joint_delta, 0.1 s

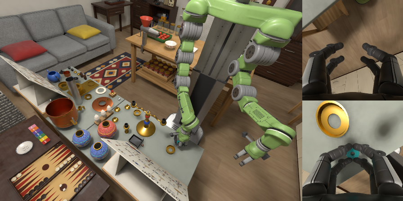R joints -36 10 18 65 142 115 -51, 446 66 17, 0 0 -100, -66 -75 0, 0, tips 19 -7 145, 18 8 145, -18 9 145, -18 -8 145. L joints 30 -28 86 50 127 138 66, 414 390 183, 0 0 -100, -86 52 0, 42, tips 18 29 146, 18 -29 147, -18 -29 147, -18 29 147. Torso joints 736. Base. Camera 971 106 883, -60 -34 -72, -58 81 10

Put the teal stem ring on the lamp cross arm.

R500493523512479543482500t499502499i500495498m500496499r500505499 L500500500500500500500501t500500500i500500500m500500500r500500500 B500500500
